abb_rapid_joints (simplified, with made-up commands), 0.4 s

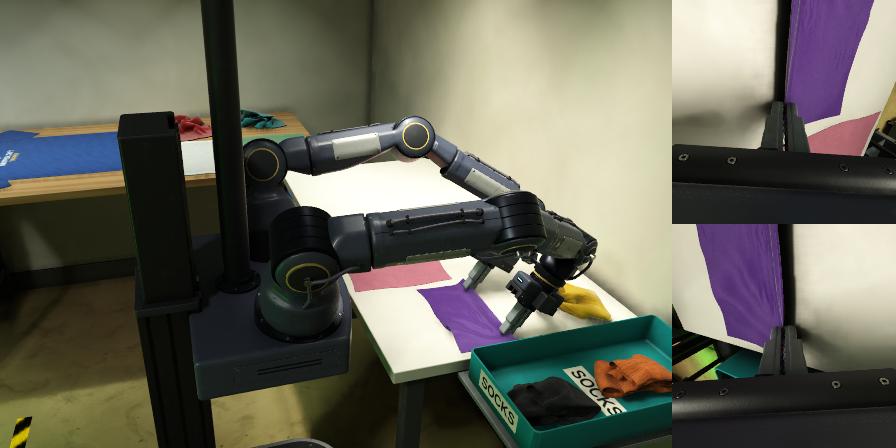R joints 8 81 27 50 -39 92 -63, 518 -129 820, -54 2 -84, 84 -3 -54, 2. L joints -8 86 8 40 -19 92 -69, 524 51 820, -54 1 -84, -84 2 54, 2. Torso joints 566. Base. Camera -120 -1005 1568, 25 86 -44, 96 -28 1
T_ROB_R: MoveAbsJ [8.1,80.7,27.0,50.2,-39.1,91.8,-63.4], v10, fine, tool0;
T_ROB_R: g_MoveTo 2.0;
T_ROB_L: MoveAbsJ [-7.7,85.6,8.0,39.8,-19.1,92.2,-69.0], v10, fine, tool0;
T_ROB_L: g_MoveTo 1.9;
Set_torso [565.6];
Set_base [0.0,0.0,0.0];

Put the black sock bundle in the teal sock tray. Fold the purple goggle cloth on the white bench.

T_ROB_R: MoveAbsJ [7.7,81.1,27.0,48.5,-39.0,92.8,-64.1], v20, fine, tool0;
T_ROB_R: g_MoveTo 16.0;
T_ROB_L: MoveAbsJ [-7.8,86.1,8.0,38.4,-19.0,93.1,-69.2], v20, fine, tool0;
T_ROB_L: g_MoveTo 15.9;
